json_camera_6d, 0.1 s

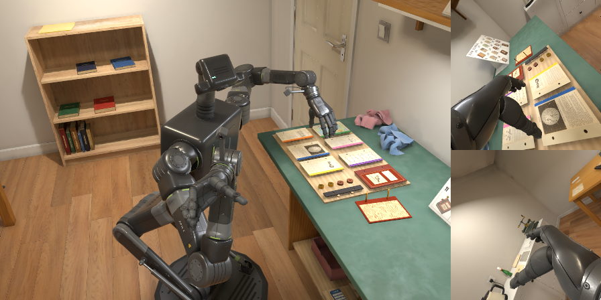R -17 126 888, 38 42 -82, -92 24 -30, 96, tips 15 -12 123, 21 106 124, 4 106 125, -13 107 122, -28 104 102. L 388 -81 1714, 15 86 48, -40 -39 83, 96, tips 15 12 123, 21 -106 124, 4 -106 125, -13 -107 122, -28 -104 102. Base. Camera 955, -6 -86 -51
{"right": {"position": [-0.017, 0.126, 0.888], "rotation": [-0.072, -0.873, -0.483, -0.921, 0.244, -0.303], "gripper": 0.096, "thumb": [0.015, -0.012, 0.123], "index": [0.021, 0.106, 0.124], "middle": [0.004, 0.106, 0.125], "ring": [-0.013, 0.107, 0.122], "little": [-0.028, 0.104, 0.102]}, "left": {"position": [0.388, -0.081, 1.714], "rotation": [-0.906, 0.314, -0.282, -0.395, -0.394, 0.830], "gripper": 0.096, "thumb": [0.015, 0.012, 0.123], "index": [0.021, -0.106, 0.124], "middle": [0.004, -0.106, 0.125], "ring": [-0.013, -0.107, 0.122], "little": [-0.028, -0.104, 0.102]}, "base": [0.000, 0.000, 0.000]}

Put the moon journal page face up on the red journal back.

{"right": {"position": [-0.017, 0.126, 0.889], "rotation": [-0.072, -0.873, -0.483, -0.921, 0.244, -0.303], "gripper": 0.096, "thumb": [0.015, -0.012, 0.123], "index": [0.021, 0.106, 0.124], "middle": [0.004, 0.106, 0.125], "ring": [-0.013, 0.107, 0.122], "little": [-0.028, 0.104, 0.102]}, "left": {"position": [0.368, -0.068, 1.739], "rotation": [-0.949, 0.222, -0.222, -0.303, -0.460, 0.835], "gripper": 0.096, "thumb": [0.015, 0.012, 0.123], "index": [0.021, -0.106, 0.124], "middle": [0.004, -0.106, 0.125], "ring": [-0.013, -0.107, 0.122], "little": [-0.028, -0.104, 0.102]}, "base": [0.000, 0.000, 0.000]}
